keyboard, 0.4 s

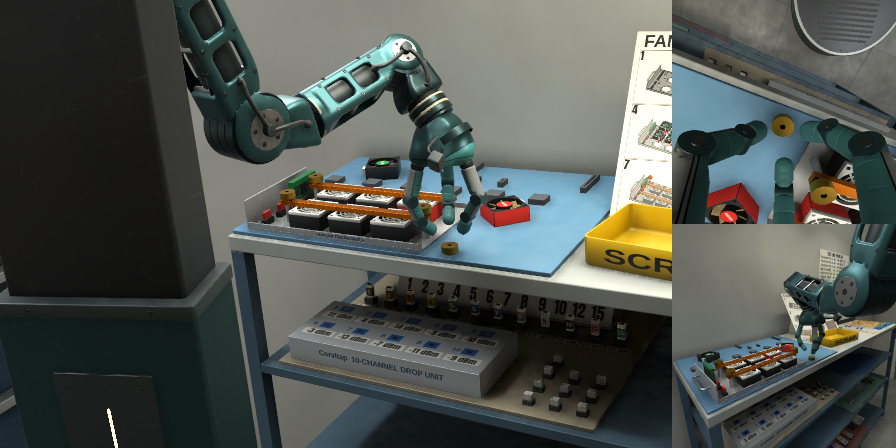R 110 504 1325, 0 100 0, -76 0 65, 36, tips 0 -27 153, 22 13 152, -22 13 152. Base. Camera 1444, -4 35 94, 99 11 0

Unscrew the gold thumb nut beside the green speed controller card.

> a16 r52 w23 q1
